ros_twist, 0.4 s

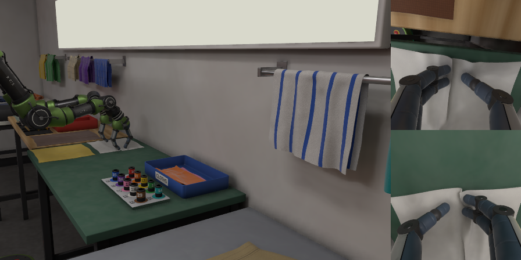R 664 -89 18, 0 0 -100, -100 1 0, 20, tips 0 -19 145, 12 20 147, -12 17 146. L 665 102 17, 0 0 -100, 100 1 0, 17, tips 0 17 145, 12 -17 146, -12 -17 146. Base. Camera 24 -1783 487, 53 82 -21, 84 -54 0

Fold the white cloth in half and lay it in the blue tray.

right_twist: {linear: {x: 0.002, y: 0.001, z: 0.009}, angular: {x: 0.00, y: 0.00, z: 0.00}}
right_gripper: {position: 0.020}
right_thumb: {thumb_x: 0.000, thumb_y: 0.000, thumb_z: 0.000}
right_index: {index_x: 0.000, index_y: -0.006, index_z: -0.003}
right_middle: {middle_x: 0.000, middle_y: 0.003, middle_z: 0.001}
left_twist: {linear: {x: 0.000, y: 0.000, z: 0.000}, angular: {x: 0.00, y: 0.00, z: 0.00}}
left_gripper: {position: 0.023}
left_thumb: {thumb_x: 0.000, thumb_y: 0.005, thumb_z: 0.003}
left_index: {index_x: 0.000, index_y: -0.003, index_z: 0.000}
left_middle: {middle_x: 0.000, middle_y: 0.000, middle_z: 0.000}
cmd_vel: {linear: {x: 0.000, y: 0.000}, angular: {z: 0.000}}
